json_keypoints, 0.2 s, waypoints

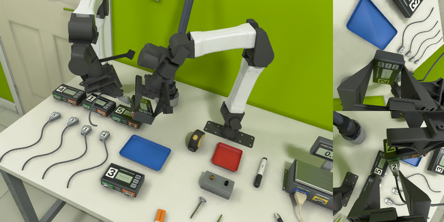R 230 -97 178, -16 36 -92, 82 57 7, 52. L 270 22 152, 12 -37 -92, 46 -80 38, 71. Camera 891 308 751, -72 -25 -65, -40 91 10
{"right": {"points": [249.8, -139.9, 288.3, 200.6, -117.4, 175.3, 259.7, -76.6, 180.7]}, "left": {"points": [255.2, 66.4, 262.5, 290.5, -14.4, 169.4, 248.5, 58.0, 134.7]}}

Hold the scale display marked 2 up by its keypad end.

{"right": {"points": [249.9, -139.8, 288.4, 200.6, -116.9, 175.5, 259.9, -76.4, 180.8]}, "left": {"points": [255.4, 66.1, 262.6, 289.2, -12.3, 168.3, 250.2, 55.3, 136.0]}}
